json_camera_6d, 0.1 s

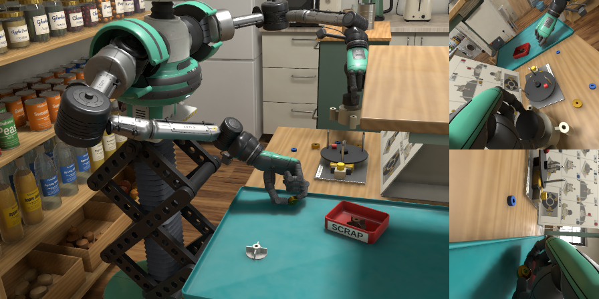R 159 124 1064, 32 90 -30, 92 -20 35, 10, tips 18 29 106, 18 63 108, 6 44 66, -10 41 60, -21 40 54. L 373 -156 1359, 5 92 40, 8 -40 91, 27, tips 15 -18 124, 15 -74 125, 6 -45 63, -10 -43 56, -22 -42 51. Base. Camera 558, -5 -92 -39
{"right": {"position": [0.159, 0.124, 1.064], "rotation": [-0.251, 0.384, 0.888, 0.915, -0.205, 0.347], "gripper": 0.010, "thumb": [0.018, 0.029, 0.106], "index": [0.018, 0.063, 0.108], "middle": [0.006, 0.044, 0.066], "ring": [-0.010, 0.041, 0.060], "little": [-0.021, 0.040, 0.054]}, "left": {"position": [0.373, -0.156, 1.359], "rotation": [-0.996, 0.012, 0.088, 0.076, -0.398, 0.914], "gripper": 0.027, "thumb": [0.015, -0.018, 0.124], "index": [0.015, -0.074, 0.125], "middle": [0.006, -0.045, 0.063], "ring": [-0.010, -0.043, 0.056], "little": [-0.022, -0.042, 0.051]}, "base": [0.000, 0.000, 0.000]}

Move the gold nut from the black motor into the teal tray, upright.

{"right": {"position": [0.160, 0.123, 1.063], "rotation": [-0.195, 0.541, 0.818, 0.915, -0.201, 0.351], "gripper": 0.007, "thumb": [0.018, 0.031, 0.105], "index": [0.019, 0.059, 0.106], "middle": [0.006, 0.044, 0.066], "ring": [-0.010, 0.041, 0.059], "little": [-0.021, 0.040, 0.054]}, "left": {"position": [0.373, -0.156, 1.359], "rotation": [-0.996, 0.013, 0.088, 0.076, -0.398, 0.914], "gripper": 0.012, "thumb": [0.017, -0.045, 0.117], "index": [0.018, -0.048, 0.118], "middle": [0.006, -0.045, 0.063], "ring": [-0.010, -0.043, 0.055], "little": [-0.021, -0.041, 0.051]}, "base": [0.000, 0.000, 0.000]}
